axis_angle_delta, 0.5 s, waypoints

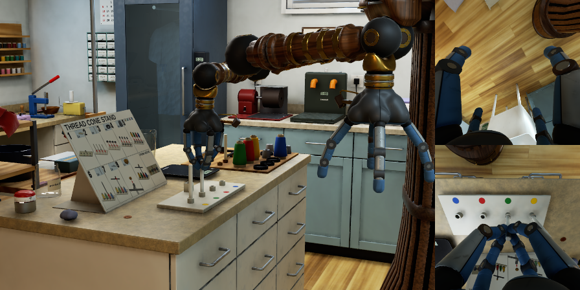R 643 180 984, 4 0 -100, 84 54 3, 7, tips 0 -11 180, 13 0 178, 0 15 180, -13 0 180. L 150 748 1098, 0 0 -100, 0 -100 0, 195, tips 0 110 179, 110 0 179, 0 -110 179, -110 0 179. Base. Camera 248 2052 1376, 18 -97 -17, -98 -18 0

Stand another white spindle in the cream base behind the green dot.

right position: 0.0 0.0 0.0; gripper: 3.0; thumb: 0.0 -1.3 -0.1; index: 1.3 0.0 0.0; middle: 0.0 1.0 -0.1; ring: -1.1 0.0 -0.1
left position: 0.0 0.0 0.0; rotation: 1.00 0.00 -0.06 0.1
base: 0.0 0.0 0.0
